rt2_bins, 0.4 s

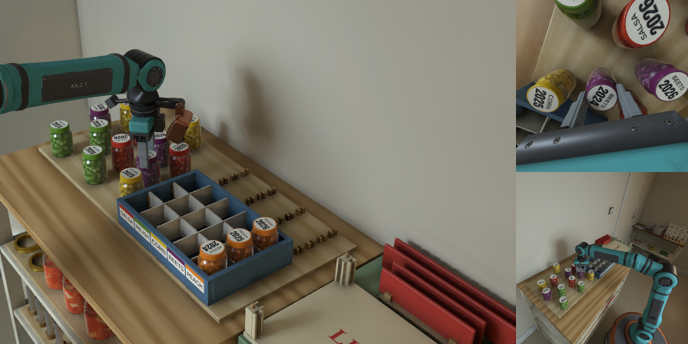R 664 314 93, 0 0 -100, 46 89 0, 49. Camera 371 -1114 946, 32 79 -53, 93 -36 3

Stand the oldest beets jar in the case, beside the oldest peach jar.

0 128 126 156 128 128 128 163
